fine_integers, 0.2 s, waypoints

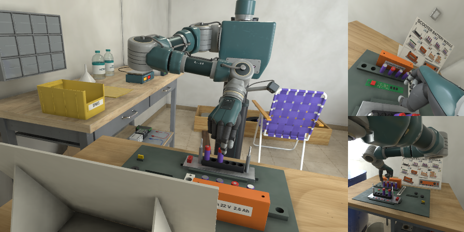R 487 11 940, 8 5 -100, 96 -29 6, 20, tips 15 22 124, 16 71 126, 6 44 74, -10 40 66, -21 39 60. Base. Camera 1101 28 1250, -90 -26 -35, -29 96 4
48677,1059,94025,25122,18672,1442,2005,1519,2241,12407,1561,7108,12567,621,4384,7417,-1030,4017,6593,-2116,3876,5987,0,0,0

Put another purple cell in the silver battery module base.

51337,1917,94234,26459,16879,2555,2027,1535,2218,12407,1554,7087,12563,614,4395,7438,-1035,4024,6581,-2083,3866,5999,4,-23,-2
